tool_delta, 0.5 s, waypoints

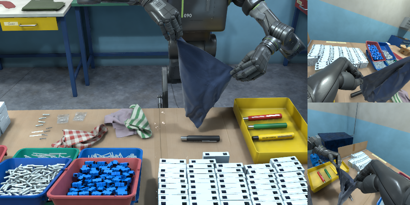R 79 387 1047, 42 89 16, 50 -9 -86, 0, tips 13 40 125, 21 48 125, 4 49 126, -13 47 121, -28 49 110. L 278 524 1024, -78 62 6, 9 0 100, 0, tips 14 -41 125, 21 -50 126, 5 -50 125, -13 -47 121, -28 -49 110. Base. Camera 808, -1 53 85, 100 1 0

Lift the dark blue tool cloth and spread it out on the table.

R460509516494482524500t504519493i499490495m500494497r500500500l500500500 L513490470500464500501t504480492i499512495m500503498r500499500l500500500 B500500500
